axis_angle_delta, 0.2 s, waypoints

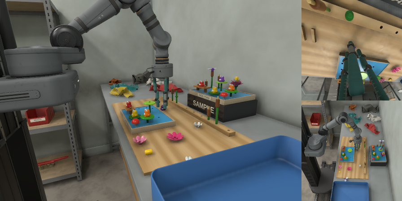R 524 145 37, -1 0 -100, 85 -53 -1, 35. Base. Camera 220 -595 279, 30 92 -26, 95 -32 -5

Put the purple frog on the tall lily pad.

position: 0.0 -0.1 -0.2; rotation: 0.17 -0.96 -0.22 0.1
base: 0.0 0.0 0.0
